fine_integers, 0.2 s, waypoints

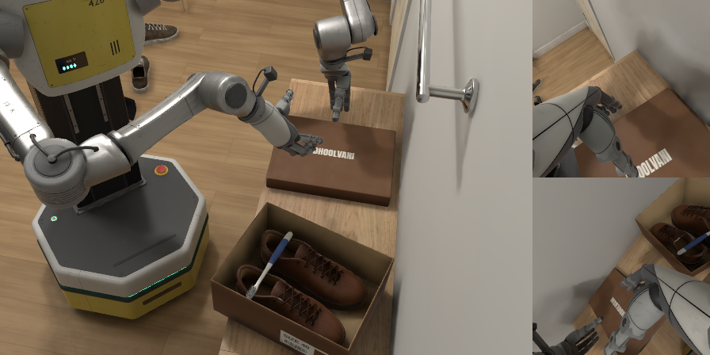R 510 330 244, -35 84 -41, 77 1 -63, 104, tips 9 -10 133, 25 112 135, 6 113 135, -11 113 131. L 426 524 101, 43 -25 -87, 58 -66 48, 104, tips 9 10 133, 25 -112 135, 7 -112 135, -11 -113 132. Camera 1245 -277 1126, -54 38 -75, 56 83 2
50978,32991,24354,-16517,-11238,-2652,10370,876,-996,13307,2487,11235,13488,649,11278,13531,-1134,11319,13131,42602,52434,10108,25057,9967,4450,10370,876,1004,13300,2508,-11216,13496,681,-11231,13542,-1144,-11321,13175

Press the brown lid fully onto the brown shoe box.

51340,32758,23061,-17154,-11073,-2107,10370,876,-993,13308,2491,11221,13493,654,11266,13535,-1140,11305,13136,42597,52440,10136,25056,9960,4444,10370,912,1031,13333,2447,-11128,13514,683,-11239,13543,-1143,-11324,13175
